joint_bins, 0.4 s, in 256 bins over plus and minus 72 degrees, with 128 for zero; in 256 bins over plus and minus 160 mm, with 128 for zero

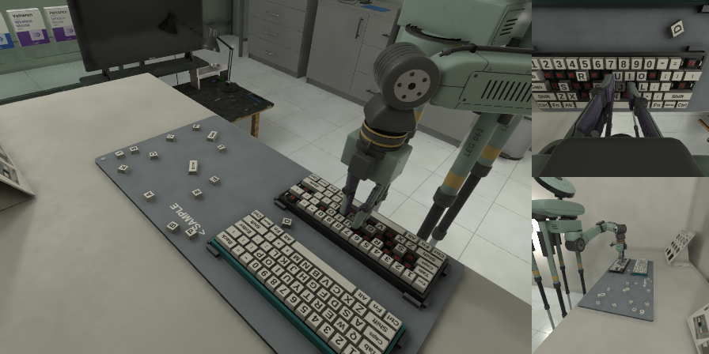R joints -90 107 78 130 -111 -88 -49, 552 128 54, 0 0 -100, 14 -99 0, 21. Torso joints 618. Camera 949 334 440, -51 -59 -62, -79 60 8

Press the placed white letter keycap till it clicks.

128 128 127 128 127 127 128 0 128
